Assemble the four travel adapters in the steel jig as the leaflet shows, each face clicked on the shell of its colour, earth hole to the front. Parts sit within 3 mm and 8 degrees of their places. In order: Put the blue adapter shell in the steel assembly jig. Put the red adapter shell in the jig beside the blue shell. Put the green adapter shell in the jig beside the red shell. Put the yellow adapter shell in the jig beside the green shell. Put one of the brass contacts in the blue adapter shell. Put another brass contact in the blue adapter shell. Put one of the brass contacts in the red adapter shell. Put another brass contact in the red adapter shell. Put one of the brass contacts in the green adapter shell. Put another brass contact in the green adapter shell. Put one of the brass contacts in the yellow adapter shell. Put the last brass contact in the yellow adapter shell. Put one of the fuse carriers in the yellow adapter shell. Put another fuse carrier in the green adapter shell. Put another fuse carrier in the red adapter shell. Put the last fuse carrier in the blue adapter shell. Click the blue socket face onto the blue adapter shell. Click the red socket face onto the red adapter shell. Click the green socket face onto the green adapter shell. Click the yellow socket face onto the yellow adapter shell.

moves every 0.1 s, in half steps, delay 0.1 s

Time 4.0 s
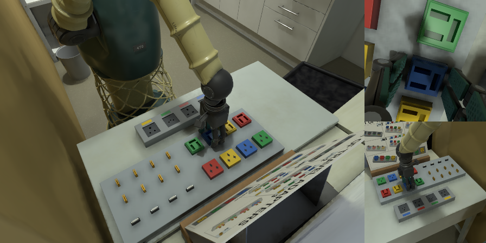C550 R521657366500600500450500586064e458512418

R500500500500500500460
R500500500500500500460
R500500500500500500490
R500500500500500500490
R500500500500500500490
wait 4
R500472500
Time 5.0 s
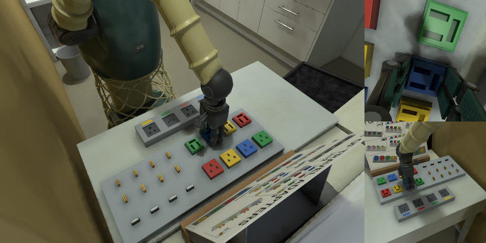C550 R521657366500600500450500586050e458512418

R501446506e475474517
R500434527e471464533
R499444552e474462545
R501464573e471466536
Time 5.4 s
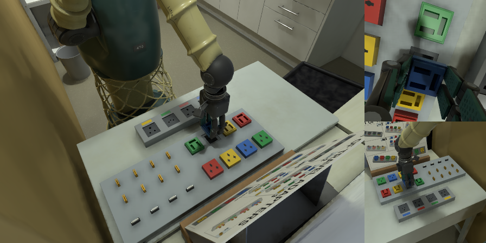C550 R521647369500600500450500586050e454507422

R500480587e473472530
R498492590e475476521
R498498593e480480520
R498504593e482484514
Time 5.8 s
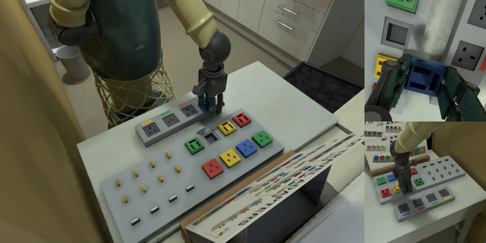C550 R521643388500600499450500586050e449500430

R499506589e488488516
R499512572e494496508
R499518552e498502493
R501518526e502506487
